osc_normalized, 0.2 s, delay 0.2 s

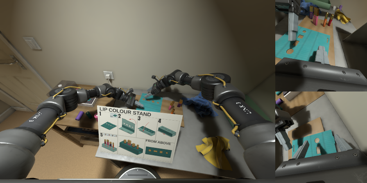R 684 -84 866, 7 68 -73, 94 -29 -18, 86. L 553 -31 864, -19 -87 -46, -98 22 0, 0. Base. Camera 131 0 1456, 70 0 -72, 0 -100 0

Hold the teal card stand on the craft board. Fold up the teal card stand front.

[0.000, 0.000, 0.000, 0.000, 0.000, 0.000, -0.57, 0.008, 0.005, -0.026, 0.000, 0.000, 0.000, 1.00, 0.000, 0.000, 0.000]
